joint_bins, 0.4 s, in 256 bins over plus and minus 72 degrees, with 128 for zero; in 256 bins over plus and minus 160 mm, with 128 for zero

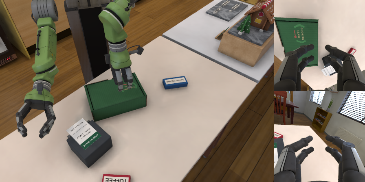R joints 4 -5 30 56 105 9 -41, 705 -274 982, 96 -19 -20, -11 -92 38, 34, tips 18 -25 147, 18 25 147, -18 25 147, -18 -25 147. L joints -18 9 43 57 134 122 -20, 582 48 992, 17 1 -98, 98 8 17, 29, tips 18 23 146, 18 -22 146, -18 -23 147, -18 23 147. Torso joints 837. Base. Camera 1140 -45 1570, -65 17 -74, 26 96 -1

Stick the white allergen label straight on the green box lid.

137 150 72 163 136 98 102 68 128 128 128 128 128 128 128 128 128 128 128 128 128 128 128 128 128 128 128 60 128 128 128 128 128 128 128 128 128 128 128 128 128 128 128 128
